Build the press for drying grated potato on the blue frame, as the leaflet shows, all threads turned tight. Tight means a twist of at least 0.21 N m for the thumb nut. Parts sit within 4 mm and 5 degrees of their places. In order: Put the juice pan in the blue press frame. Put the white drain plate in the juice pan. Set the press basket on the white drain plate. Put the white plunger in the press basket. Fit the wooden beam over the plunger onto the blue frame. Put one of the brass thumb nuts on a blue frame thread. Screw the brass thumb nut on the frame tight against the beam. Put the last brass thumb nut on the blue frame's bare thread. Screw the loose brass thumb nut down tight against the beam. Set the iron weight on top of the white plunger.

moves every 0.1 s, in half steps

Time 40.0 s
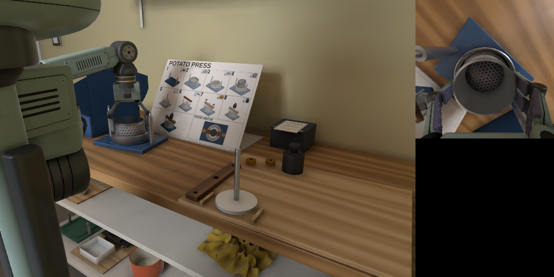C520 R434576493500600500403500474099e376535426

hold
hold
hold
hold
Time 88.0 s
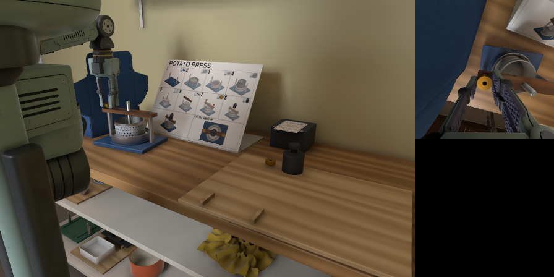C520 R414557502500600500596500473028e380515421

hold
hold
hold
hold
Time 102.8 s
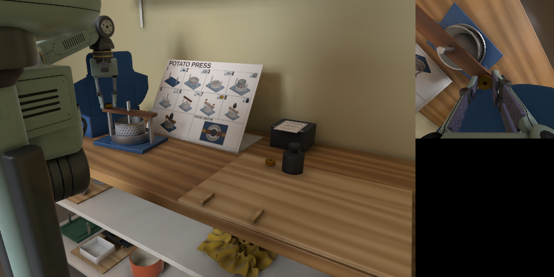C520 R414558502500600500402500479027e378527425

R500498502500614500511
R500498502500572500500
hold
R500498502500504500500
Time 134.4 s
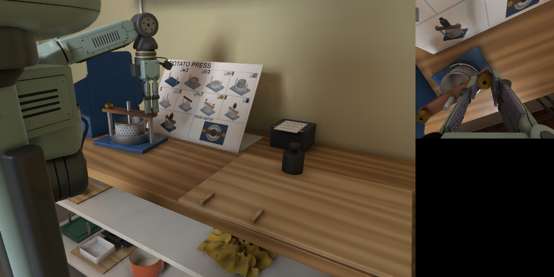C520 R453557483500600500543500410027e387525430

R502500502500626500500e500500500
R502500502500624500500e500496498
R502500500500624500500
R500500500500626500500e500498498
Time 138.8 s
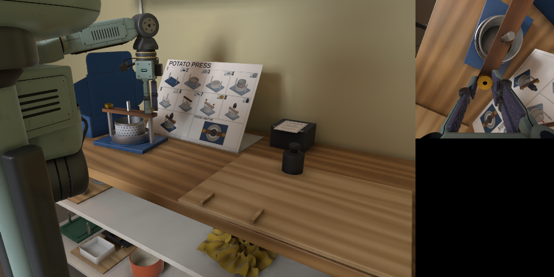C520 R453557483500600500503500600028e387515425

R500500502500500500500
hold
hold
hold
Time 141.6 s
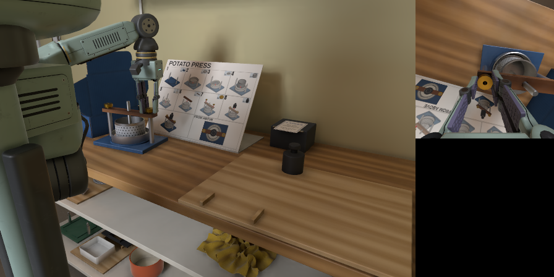C520 R454558483500600500409500542027e387526431

R500498500500578500500
R500500500500530500500
R500502500
hold
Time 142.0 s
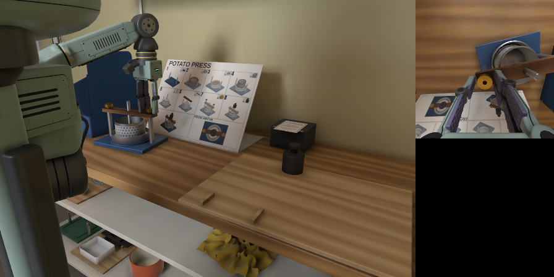C520 R454557484500600500421500562038e387528432

hold
R500500500500450500500
R500500500500400500500
R500500500500376500500
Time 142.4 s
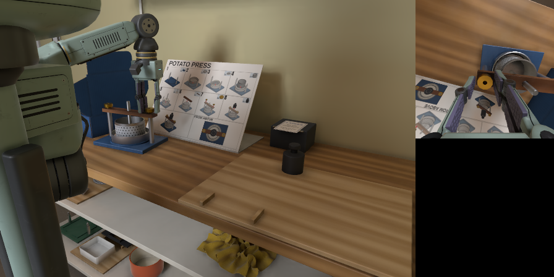C520 R454558484500600500402500521038e387526431

R500500500500378500500
R500500500500378500500
R500498500500376500500e501460480
R500498500500376500500
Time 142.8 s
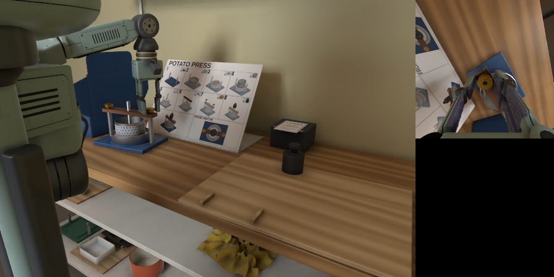C520 R454557484500600500422500438038e387519428

R500498500500376500500
R498500500500378500500e500492494
R498500500500378500500e498502500
R500500500500378500500e498506502
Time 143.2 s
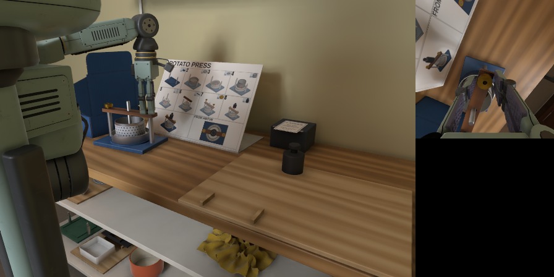C520 R453557484500600500499500400038e387516426

R502500500500376500500e500496498
R500502500500378500500e500502502
R500500500500376500500e500498498
R500500500500378500500e500502500
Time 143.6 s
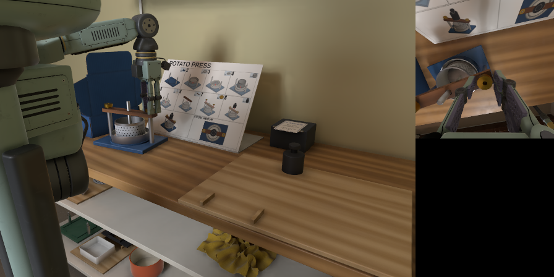C520 R454558484500600500576500436038e387515426

R500500500500376500500e500506504
R500500500500376500500e500502502
R500500500500376500500e500502502
R500500500500376502500e500498500
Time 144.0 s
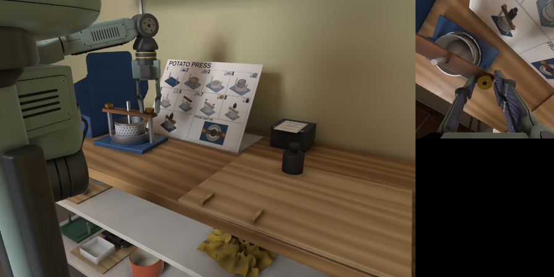C520 R454557484500600500598500519038e387516426

R500500500500376500500e500502502
R500500500500378500500e500498498
R500500500500376500500e500502500
R500500500500376500500e502498500
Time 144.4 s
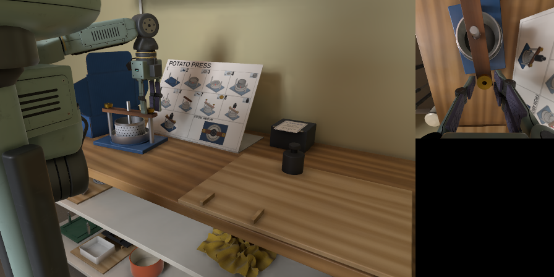C520 R454557484500600500548500588038e387516426

R500500500500384500479
R500500500500424500500
R500498500
R500500500500496500500
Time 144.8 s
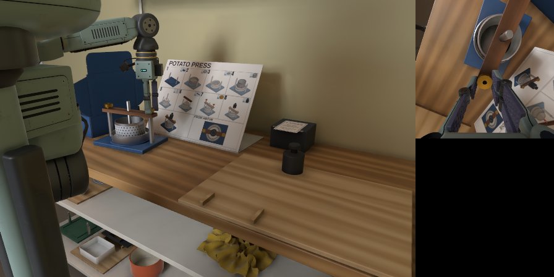C520 R454557483500600500506500600029e387513425

hold
hold
hold
hold
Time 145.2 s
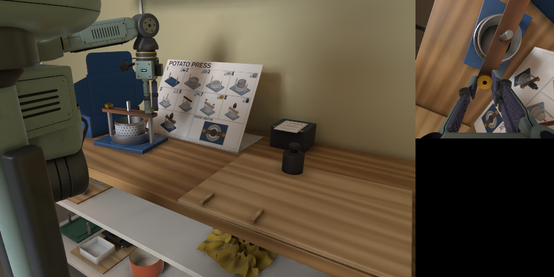C520 R454557483500600500506500600028e387513425

hold
hold
R500500500500546500500
R500500500500592500500
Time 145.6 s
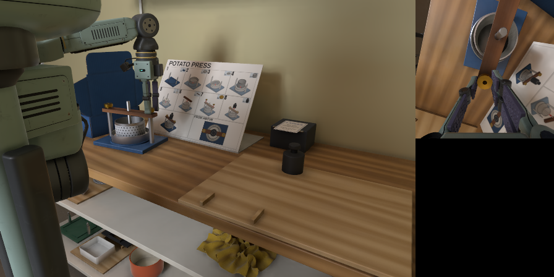C520 R454557483500600500527500596028e387514425

R500500500500616500500
R500500502500614500500
R500500502500616500500
R500500502500616500500e501538520
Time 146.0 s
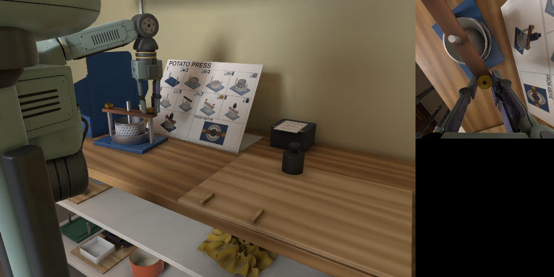C520 R454557483500600500589500546028e386521428

R500500502500616500500
R500500502500616500500e502508506
R500500502500614500500
R500500502500616500500e500504502
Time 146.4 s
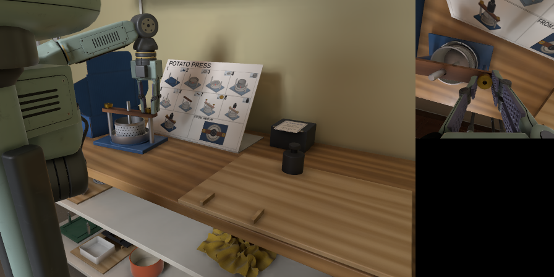C520 R453557483500600500594500466028e386525430

R500500502500614500500e502492498
R500500502500616500500
R500500502502616500500e500492496
R502500500502618500500
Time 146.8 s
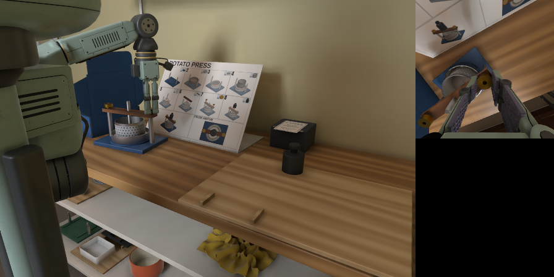C520 R453558484500600500538499408027e386525430

R500500500502616500500e500500502
R500500500500616500500e502492498
R500500500500616500500
R500500500502618500500e502496500
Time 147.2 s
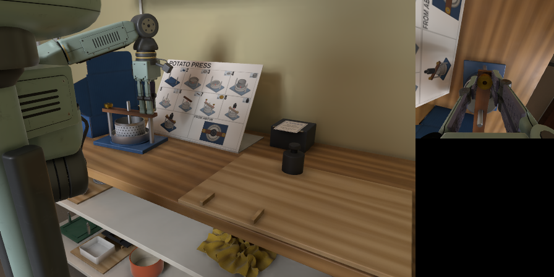C520 R454558484500600499457499410027e387525430

R500500500502616500500e500496500
R500498500502610500500
R500498500500590500500e500506502
R500498500500568500500e500488494
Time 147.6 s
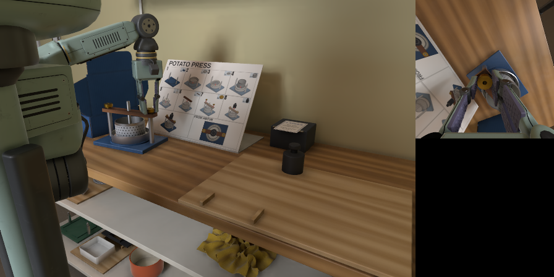C520 R454558484500600500409500460027e387526431

R500498500500556500500
R500498500500554500500
R500498502502554498500
R500498502500554498500e498504500
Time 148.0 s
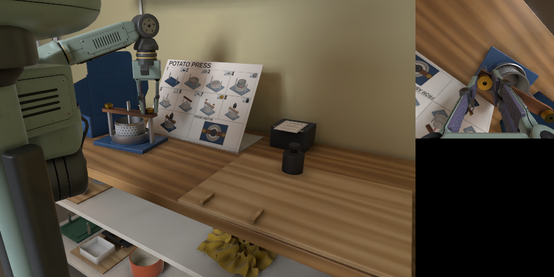C520 R454558483499600500400499496027e387526431

R500498502500556498500e500486494
R500498502500556498500
R500498504502558500500e500498498
R500498502502560500500
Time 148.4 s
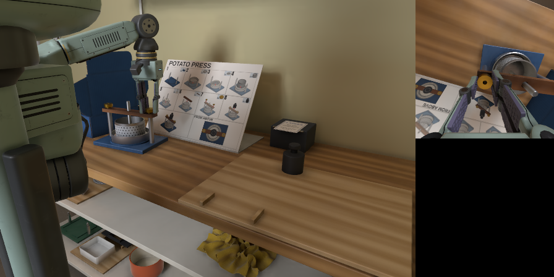C520 R454558484500600500406500534027e387524430

R500498500500556500500
R498498500500550500500
R498498500500534500500
hold
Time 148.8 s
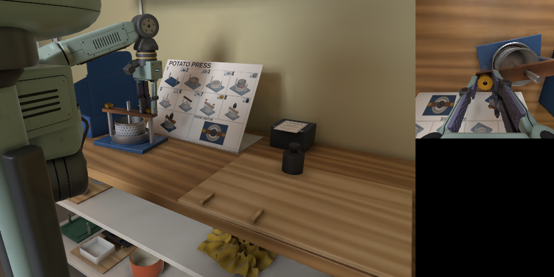C520 R454558483500600500419500559027e387526431

R500498502500504500500
hold
R500498502500502500517
hold
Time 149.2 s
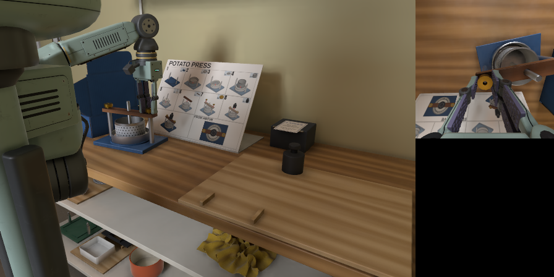C520 R454558484500600499420500560030e387526431

hold
hold
hold
hold
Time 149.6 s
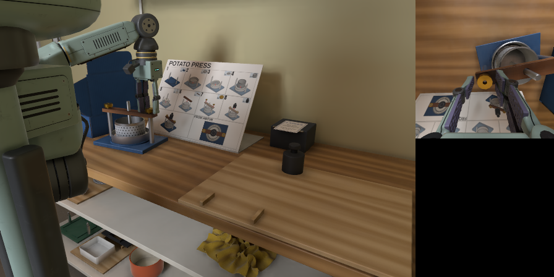C520 R454558484500600500420500560044e387526431

R500498500
R500484500
R504468498
R519458489
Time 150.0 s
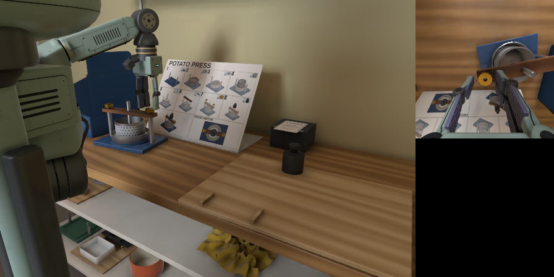C520 R454553483500600500420500560044e388525431

R541458480500498500534
R570468466502496500500
R588482457500496500500
R598492451500496500500
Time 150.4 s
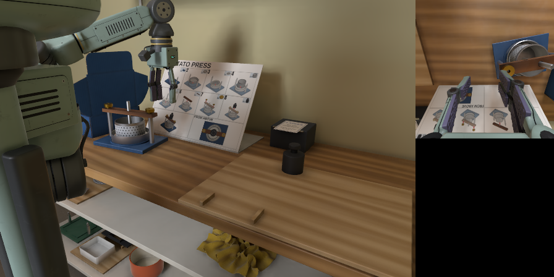C520 R469547476500600500419500558062e395520433

R598498451
R600502451500496500500e557480515
R600504451
R600506449500496498500
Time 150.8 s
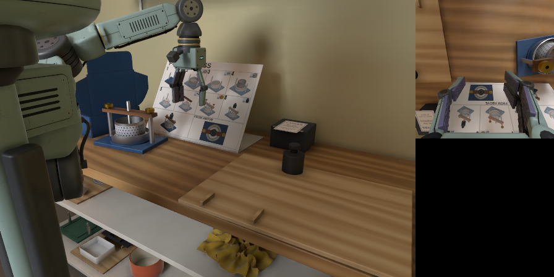C520 R490548465499600500417499556078e408516437

R598508451500496498500
R600508451500496498500
R598510451500496500500
R598510451500496500500
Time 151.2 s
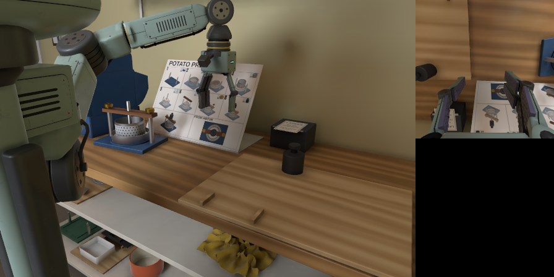C520 R510550455499600500416499554078e423514439

R598510451500496498500e580490500
R598512451500496498500e582492496
R598514451e586496494
R600516451500496498500
